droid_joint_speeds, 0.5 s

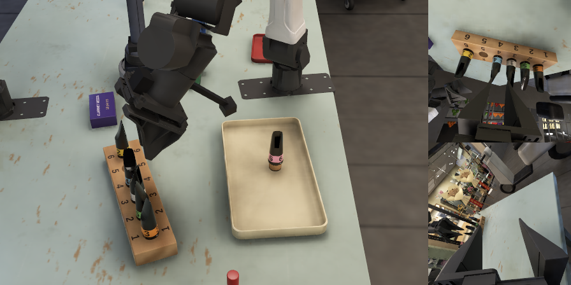R joints -67 -11 155 57 16 107, 278 -365 122, 85 47 -25, 24 -76 -61, 75. L joints 39 5 108 33 66 -31, 337 15 109, 14 -64 -76, 97 22 -1, 29. Camera 972 61 681, -74 7 -67, 11 99 -2

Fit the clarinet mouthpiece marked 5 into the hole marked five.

[0.00, 0.00, 0.00, 0.00, 0.00, 0.00, 0.00, -0.30, 0.25, -0.36, 0.19, -0.17, -0.27, 0.61]
